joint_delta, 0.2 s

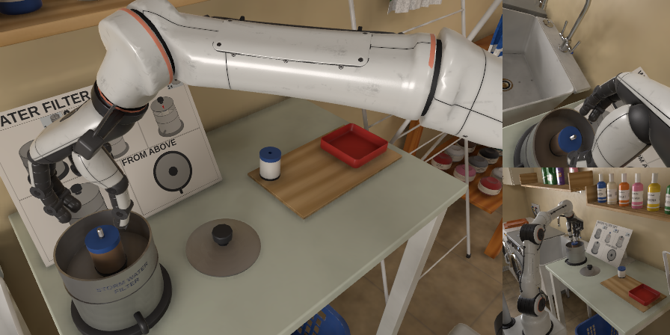R joints -34 13 76 -18 64 -17, 599 382 216, -1 -1 -100, 84 55 -1, 68, tips 21 22 177, 34 111 179, 8 111 178, -14 57 94, -30 55 85. Torso joints 386. Camera 119 478 630, 60 -51 -62, -65 -76 -1

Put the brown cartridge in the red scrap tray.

R501495535513463511494t500504499i500497499m500498499r500500500l500500500
